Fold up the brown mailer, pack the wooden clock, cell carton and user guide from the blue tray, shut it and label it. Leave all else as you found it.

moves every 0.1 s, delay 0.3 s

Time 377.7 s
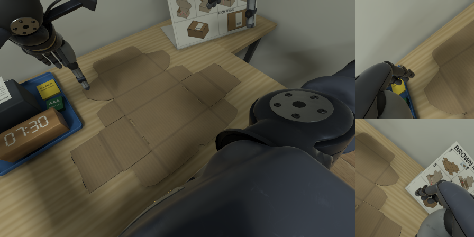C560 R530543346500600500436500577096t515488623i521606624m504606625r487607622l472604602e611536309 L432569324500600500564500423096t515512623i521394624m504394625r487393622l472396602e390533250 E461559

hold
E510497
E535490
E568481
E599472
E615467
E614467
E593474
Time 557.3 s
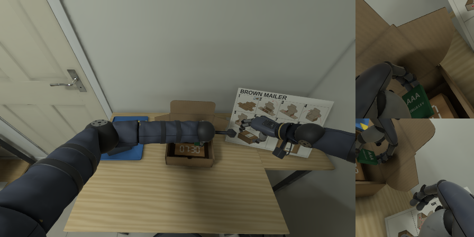C549 R576631343496596527439476575050t515514624i524579625m506579625r490540566l479539559e635558253 L526650349500600500494500400051t515487625i524421625m507421625r490458556l478459551e446588307 E500548

L499515500e503504498
L500509500
hold
hold
hold
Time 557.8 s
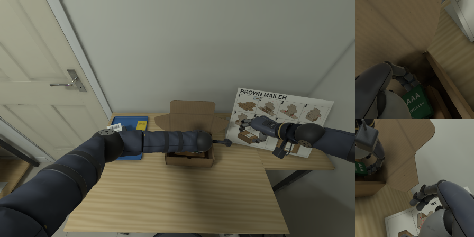C549 R576631343496596527439476575050t515514624i524579625m506579625r490540566l479539559e635558253 L526663348500600500494500400051t515487625i524421625m507421626r490458556l478459551e449593304 E500548

hold
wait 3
Lt501492499i499504500m500504499
Lt500499500i500501500m500501500
Lt500501500i500498500m500498500
Lt500502500i500497500m500497500
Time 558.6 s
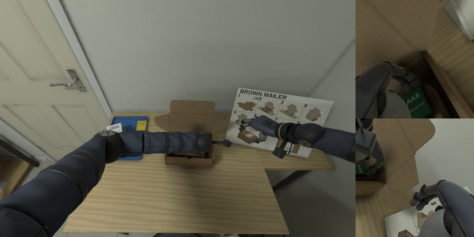C549 R576631343496596527439476575050t515514624i524579625m506579625r490540566l479539559e635558253 L526664348500600500494500400051t515487625i524421625m507421626r490458556l478459551e449593304 E500548

Lt500503500i500496500m500496500
Lt500507500i500492500m500490500r500501502l500501501
Li500493500m500489500r500503503l501503503
Lt500504500m500490499r500501506l500502505
Lm499494499r500501504
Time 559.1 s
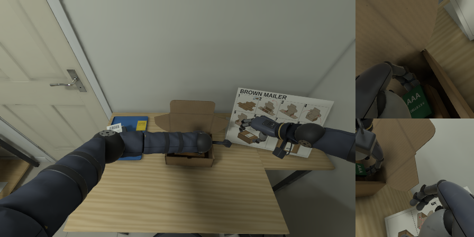C549 R576631343496596527439476575050t515514624i524579625m506579625r490540566l479539559e635558253 L526664348500600500494500400058t515491625i524417626m507418626r490458556l478459551e449593304 E500548

Lr500500503l500500502
Lr500500502l501500502
Lm500500499r500500502
L499496500m500501500r500500502
L499491500m500501500r500500502l500500502
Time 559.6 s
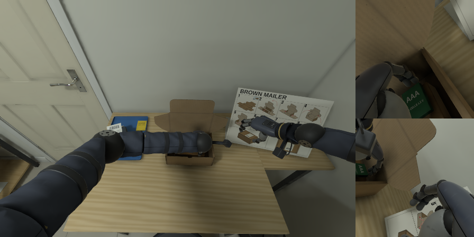C549 R576631343496596527439476575050t515514624i524579625m506579625r490540566l479539559e635558253 L526664348500600500494500400072t515496625i524411625m506407625r490460562l478461556e449593304 E500548

L500487500m500502500r500500502
L500485499m500502500
L500488499r500500501l500500501
Lm500501501
hold
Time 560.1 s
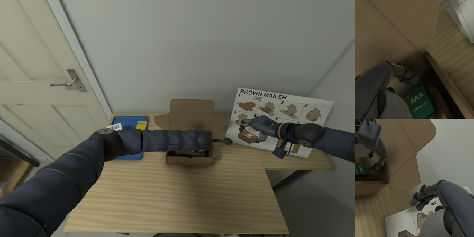C549 R576631343496596527439476575050t515514624i524579625m506579625r490540566l479539559e635558253 L526659348500600500494500400071t515496625i524411625m506409625r490460565l479461559e447591306 E500548

hold
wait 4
L493481500500501500500t500509500i500490500m500491500
L483465499500503500500t500516499i500486500m500484500e477481510
L466471499500505501500e460480508
L452488499500507501500i500493498e449487501
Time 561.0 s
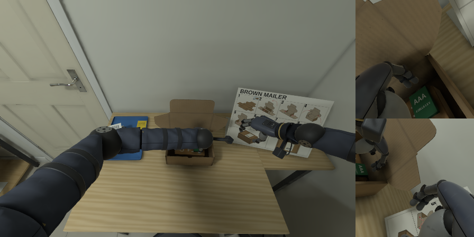C549 R576631343496596527439476575050t515514624i524579625m506579625r490540566l479539559e635558253 L526657348500600500494500400071t515496625i524411626m506410626r490460566l478461559e446590306 E500548

L446497499500508501500e444491495
L445498499500509502500e445489491
L446498498500509502500e446488487
L446498498500509502500e448487483
L446499498500508502500e450486480
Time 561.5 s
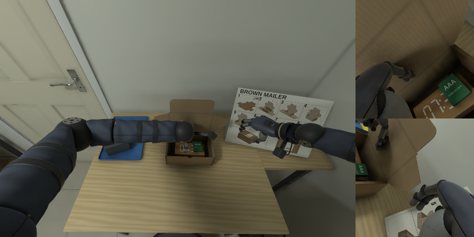C549 R576631343496596527439476575050t515514624i524579625m506579625r490540566l479539559e636557253 L505647348498600501482500402096t515512623i524398626m506394626r490460566l478461559e420582306 E500548

L446498499500508501500e453483478
L446499498500509501500
L446499498500509502500
L446498500501510502500
L447499501501511502500e467479472
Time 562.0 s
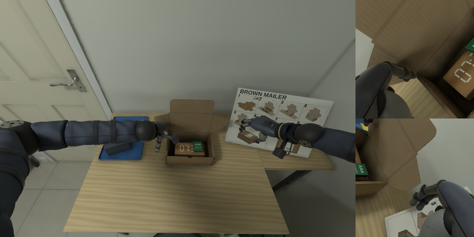C549 R576631343496596527439476575050t515514624i524579625m506579625r490540566l479539559e636558253 L475646347495600502466500406096t515512623i524399626m506394626r490460566l478461559e393574295 E500548

L451501503500514503500
L457501506500517504500
L463501508501519504500
L468502508501519503500
L471502508501518503500
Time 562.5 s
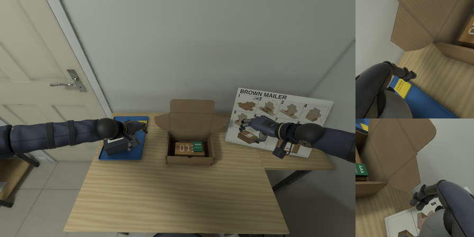C549 R576631343496596527439476575050t515514624i524579625m506579625r490540566l479539559e636558253 L448646348491599505446500416096t515512623i524399626m506394626r490460566l478461559e378564282 E500548

L473502509501518504500
L474502509501518504500
L475503510501517503500
L474510513500515503500
L472519517500513502500
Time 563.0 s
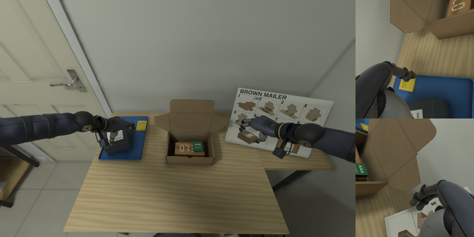C549 R576631343496596527439476575050t515514624i524579625m506579625r490540566l479539559e636558253 L431647352487599511421497438096t515512623i524399626m506394626r490460566l478461559e375557280 E500548

L479517514501509501500
hold
L499500501
hold
hold
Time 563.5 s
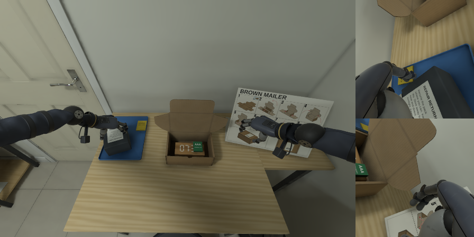C549 R576631343496596527439476575050t515514624i524579625m506579625r490540566l479539559e636557253 L419653359487598515410494457096t515512623i524399626m506394626r490460566l478461559e377565280 E500548

hold
Li500495499
Lt500504498i499490496m500497498r500500503
L500500500t500512494i499482491m500489494r499498517l501502507
Lt499519488i498479486m499485490r496469545l498488535
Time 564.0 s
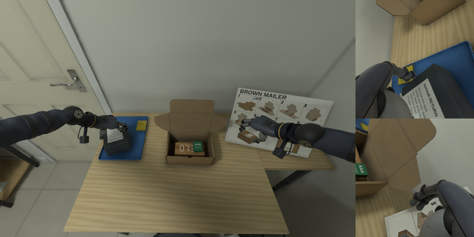C549 R576631343496596527439476575050t515514624i524579625m506579625r490540566l479539559e636558253 L419653359487598515410494457096t515512623i524398626m506394626r490460566l478461559e377565280 E500548

Lt500520486i498482486m498480486r494429542l493450544
Lt499513489i498489490m498486489r496414518l490419520
Lt500506494i499495495m499491493r501438494l492430493
Ll496461478
Lr502492495l500487487
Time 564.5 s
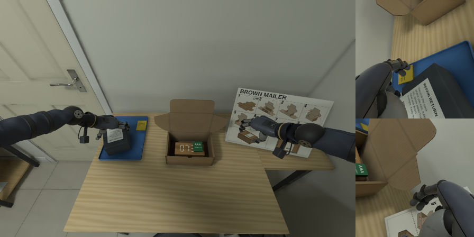C549 R576631343496596527439476575050t515514624i524579625m506579625r490540566l479539559e635558253 L418653359487598515410494457096t515533610i521373610m505375613r485413616l474434604e377565281 E500548

L500503499500501500500
L500514498500504500500r500499499
L499523497500506500500l500499498
L499523498500505500500
L500517499
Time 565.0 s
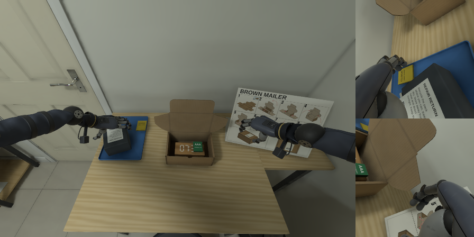C549 R576631343496596527439476575050t515514624i524579625m506579625r490540566l479539559e635558253 L418654359487598515409494458096t515536607i521370607m504370609r487369605l469376584e377567281 E500548

L500509500
hold
L500500500500500500500
hold
Lt500495504i500506505m500506505r500506505l502504506
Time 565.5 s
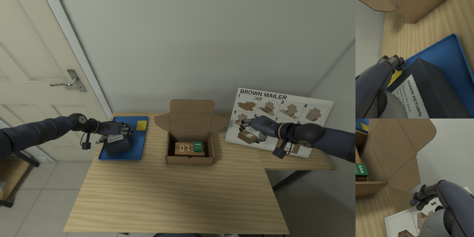C549 R576631343496596527439476575050t515514624i524579625m506579625r490540566l479539559e636558253 L418663359488598516407494463096t515536607i521370607m504370609r487369604l469375583e379572281 E500548

Lt500488509i500512510m500512510r500512510l503509511
Lt500489509i500512510m500513510r500512510
Lt500491507i500513509m500513509r500512509l501509509
Lt500500502i500512508m500513508r500513508l500511509
Lt500507494i500501500m500513506r500513506l500511508
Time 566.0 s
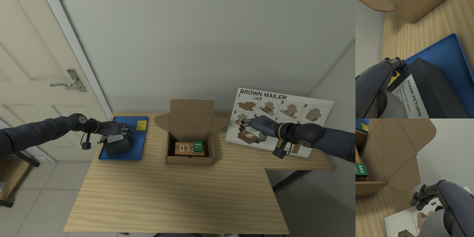C549 R576631343496596527439476575050t515514624i524579625m506579625r490540566l479539559e635558253 L418663358488598516407494463096t515528613i521380616m504380617r487379613l472383592e379572282 E500548

Lt500502497i500506502m500500499r500506503l500506504
Lt500496501i500507503m500499498r500501500l500502501
Lt500492504i500507503m500500498r500501500
L497501499t500494503i500507503m500502500
Lt500495502i500510504m500503501l500501501
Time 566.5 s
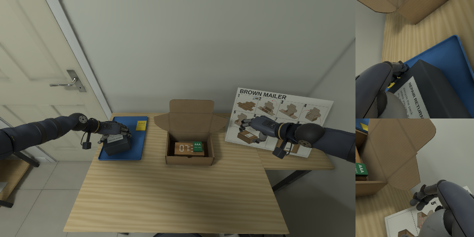C549 R576631343496596527439476575050t515514624i524579625m506579625r490540566l479539559e635558253 L419662359488598516407495464096t515529613i521386619m504389622r487390620l472395601e379572282 E500548

Li500510504m500504501r500503501
Lt500497502
L497501499t499497502i500512504m500504501r500504501
L497500499t499496502m500505502
L498499499i500512505r500505501
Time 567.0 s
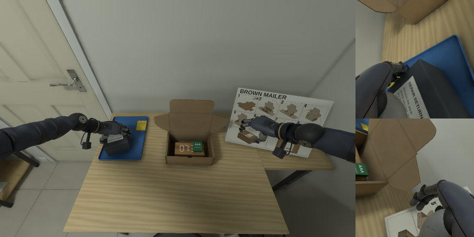C549 R576631343496596527439476575050t515514624i524579625m506579625r490540566l479539559e635558253 L419662359488598516407495464096t515523616i521386620m504390622r487390620l472395602e379572282 E500548

L501498501500496500500t500495502i500512504m500506501e500493503
L504498503500493500500
L507498504500489500500t501493503i499514505
L509498505500485500500t503492503i498511504
L509498506500482501500t507490504i497511504m498506501r499505502
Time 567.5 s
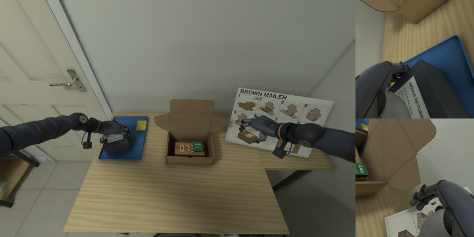C549 R576631343496596527439476575050t515514624i524579625m506579625r490540566l479539559e636557253 L420662359487598515408494460096t512523617i522389621m505391623r488391620l472396602e380570283 E500548

L507499506500481501500
L504499505501482501500t508489504i497514504r498506502
L500499504501483501500t508488504m498507501r498507502e512474517
L499499503500483501500i497515504r498508502e509484512
L500499503499482500500t509487504i497515504m498508501
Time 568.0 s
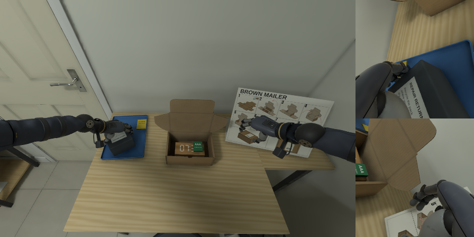C549 R576631343496596527439476575050t515514624i524579625m506579625r490540566l479539559e635557253 L424662360484598511422494438096t512523617i522389621m505391623r488390620l472396602e382563288 E500548

L499499504500481500500t510486505
L497498504500485500500t510485505i497516505m499509502
hold
L499499502t507483505i497517505r499508502
L500499502501496500500i497520505m499510501
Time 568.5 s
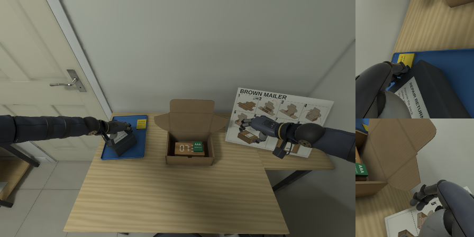C549 R576631343496596527439476575050t515514624i524579625m506579625r490540566l479539559e635557253 L424662361481598507439494421096t515523618i522390621m504391623r488391620l472396602e383562289 E500548

hold
Lt507481505i497520505m499511501r499509503
L499499501500496500500
L500499501500490500500t507480505i497520505m499511501r499510503
L500499502501482500500t507479506i497521505m499512502r499512503
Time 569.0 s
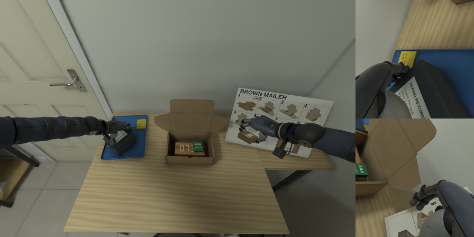C549 R576631343496596527439476575050t515514624i524579625m506579625r490540566l479539559e636557253 L424662361481598506440493420096t515523618i521390621m505391623r488391620l472396602e383562289 E500548

L500499502501477500500
L500499502501476500500t507477506i498522505
L501499502501477500500t507475506i498522505m499512501r500512503
L502499502501477500500
L502499502501477500500t507473507i498523505m499513501r500513503
